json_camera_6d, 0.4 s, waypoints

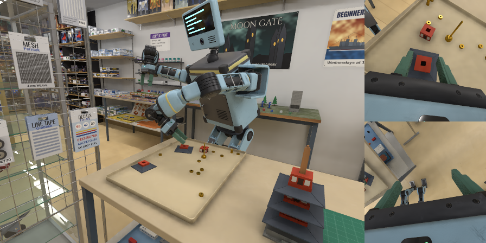R -239 -248 1218, -17 98 14, -58 -21 78, 110. L 8 93 950, 74 67 3, -18 24 -95, 52. Base. Camera 386, 3 -97 -25
{"right": {"position": [-0.239, -0.248, 1.218], "rotation": [-0.794, -0.046, -0.606, -0.585, -0.214, 0.782], "gripper": 0.110}, "left": {"position": [0.008, 0.093, 0.950], "rotation": [0.650, -0.697, -0.302, -0.182, 0.244, -0.953], "gripper": 0.052}, "base": [0.000, 0.000, 0.000]}

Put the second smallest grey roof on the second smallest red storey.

{"right": {"position": [-0.239, -0.247, 1.218], "rotation": [-0.794, -0.045, -0.606, -0.585, -0.214, 0.782], "gripper": 0.110}, "left": {"position": [0.006, 0.118, 0.955], "rotation": [0.650, -0.697, -0.303, -0.182, 0.244, -0.953], "gripper": 0.052}, "base": [0.000, 0.000, 0.000]}
